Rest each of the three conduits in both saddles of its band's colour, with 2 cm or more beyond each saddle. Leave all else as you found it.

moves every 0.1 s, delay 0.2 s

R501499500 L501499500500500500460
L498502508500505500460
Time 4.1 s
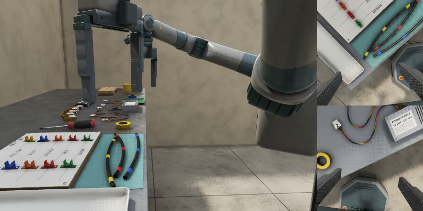C512 R484531498500600500551500586128e550485548 L479518361500600500551500586128e532465296

L493507520500512500460
L487514534500520500460
L482520546500527500460
L480528551500531501482
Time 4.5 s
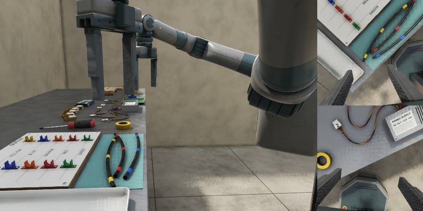C512 R484531498500600500551500586128e550485548 L477519364500600500557500582062e530464298

R502499501 L480535551501534501500
L483542544501534501500
L486546535501532500500
L490546526501528500500
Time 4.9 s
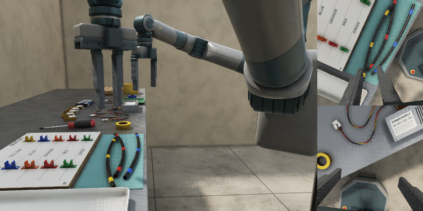C512 R484531498500600500551500586128e550485548 L471529380500600499581500558030e518460307

L493542520501525501500
L496535515502520501500
L497528511502516501500
L499519507501511501500
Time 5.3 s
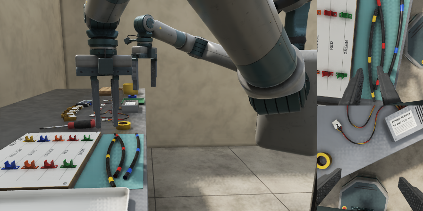C512 R484531498500600500551500586128e550485548 L467543388501600499595500531030e507463314

hold
hold
L501500501500501500500
hold
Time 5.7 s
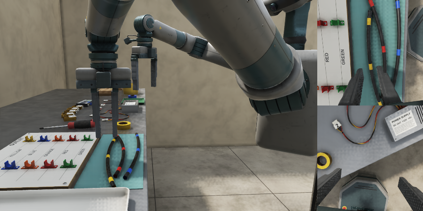C512 R484531498500600500551500586128e550485548 L466550391500600500598500519030e503465316

hold
L501511498
L502523496
L502532495
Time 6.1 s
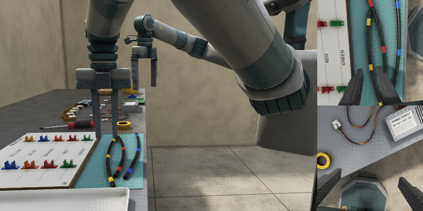C512 R484531498500600500551500586128e550485548 L466550391500600500598500518030e503466316

L502532496501499500500
L502528498
L502522499
L501514500
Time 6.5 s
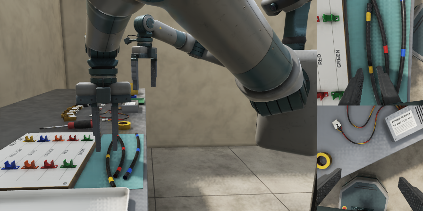C512 R484531498500600500551500586128e550485548 L466560389500600500598500519030e501469315

hold
L501503500
hold
hold
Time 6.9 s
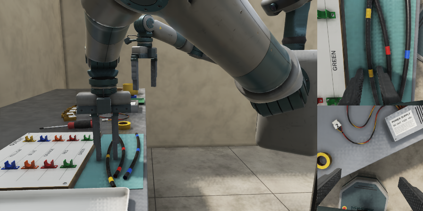C512 R484531498500600500551500586128e550485548 L466565389500600500598500519030e500472315

L502499500500500500470
hold
hold
hold
hold
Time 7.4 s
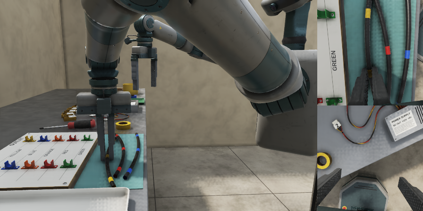C512 R484531498500600500551500586128e550485548 L466565389500600500598500519008e500472315

hold
hold
hold
L503499500
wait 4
L501482501
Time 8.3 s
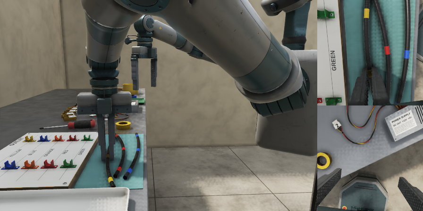C512 R484531498500600500551500586128e550485548 L466565389500600501598500519008e500472315

L498467501
L483457502500501500500
L466458503499502500500
L448471504499503500500
L437484504499504500500
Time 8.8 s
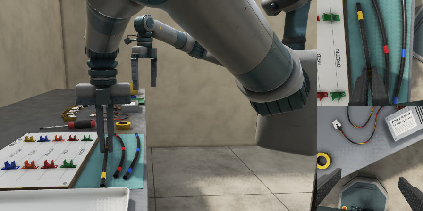C512 R484531498500600500551500586128e550485548 L465557389500600501598500519008e502469315

L430493504500504501500
L427497504500504502500
L426498504500504502500
L427499504500504502500
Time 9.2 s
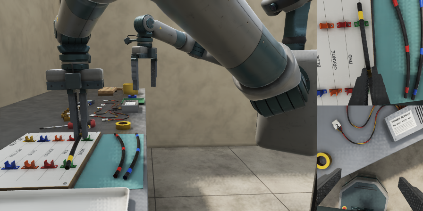C512 R484531498500600500551500586128e550485548 L446550390502600500599498515008e496465324

L429499504500504502500
L433500504500504502500
L440501503500504502500
L450502503
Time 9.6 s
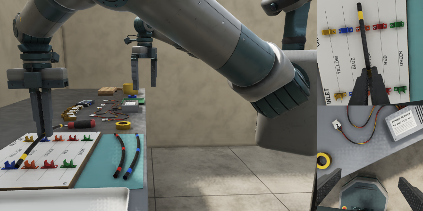C512 R484531498500600500551500586128e550485548 L422550391502600500599498511008e486467338

L464506502
L477510502
L488508500
L495504500
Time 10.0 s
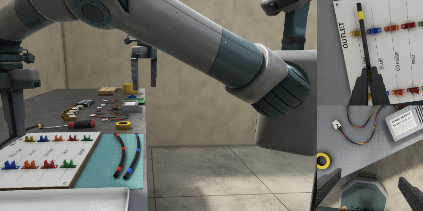C512 R484531498500600500551500586128e550485548 L405551392501600500600499507008e478472350

hold
hold
hold
L501507500
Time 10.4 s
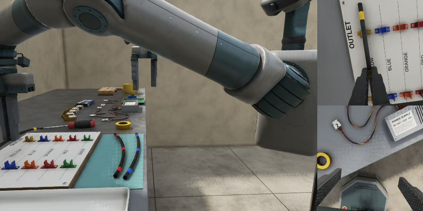C512 R484531498500600500551500586128e550484548 L401553393500600500600500507008e477474352

L501514499
L501520499
L501520499
L501516500
L502511500
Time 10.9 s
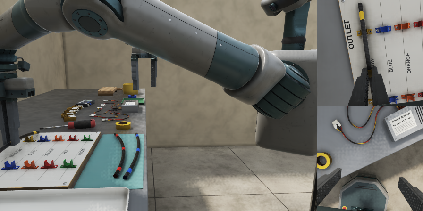C512 R484531498500600500551500586128e550485548 L401557392500600500600500507008e476476352

L502506500
L502503500500500500511
hold
hold
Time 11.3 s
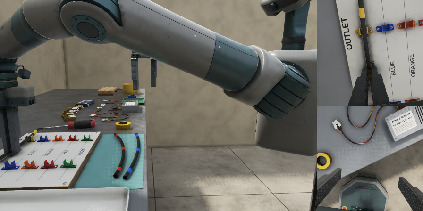C512 R484531498500600500551500586128e550485548 L401562392500600500600500507008e475477352

hold
hold
hold
hold
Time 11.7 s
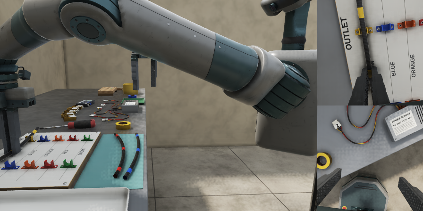C512 R484531498500600500551500586128e550485548 L401562392500600500600500507013e475478352

hold
hold
L501496500500500500511
L501484500
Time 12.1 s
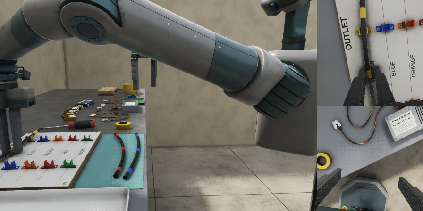C512 R484531498500600500551500586128e550485548 L401562392500600500600500507019e475478352

L504470501
L519462503500501501500
R502499500 L536463504
L553474505
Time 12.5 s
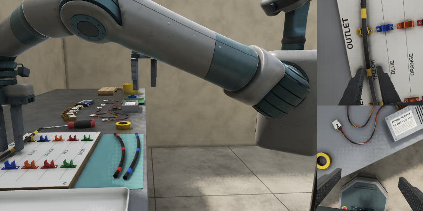C512 R484531498500600500551500586128e550485548 L401559392500600500600500507030e476476352

L563485506500501500500
L569494507
L571499507500501499500
L572500508500501499500
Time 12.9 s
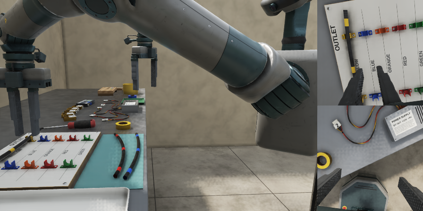C512 R484531498500600500551500586128e550485548 L415550394499600500600501506030e483468343

L572500507500502499500
L572500508
L572501507
L572501507500501498500
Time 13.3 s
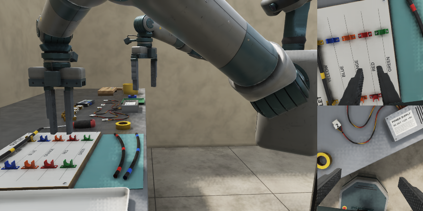C512 R484531498500600500551500586128e550485548 L437549396498600500600502505030e491465331

L571500507
L568500507500501499500
L564501507500501499500
L557501506500501499500
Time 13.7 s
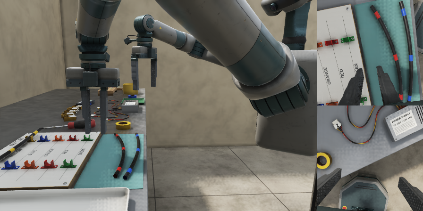C512 R484531498500600500551500586128e550485548 L459550399499600500600501504030e498463324

L549501505
L539500504
L530500503500501499500
L519499502
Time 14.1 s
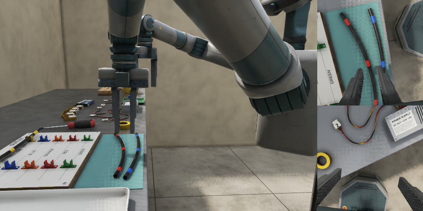C512 R484531498500600500551500586128e550485548 L478550401499600500600501503030e502460322

hold
hold
hold
L502499500
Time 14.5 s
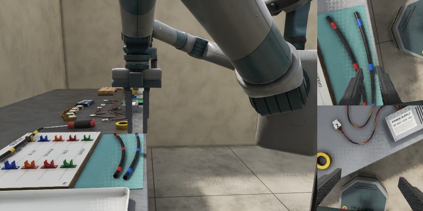C512 R484531498500600500551500586128e550485548 L485550402499600500600501502030e503459322

hold
L502506499
L502517498
L502527497
L502531497500499499500
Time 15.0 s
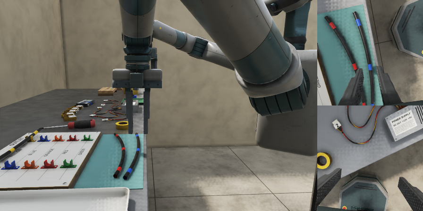C512 R484531498500600500551500586128e550485548 L486551401500600500600500502030e503459322

L502529498
L502524499
L502517499
L501511500
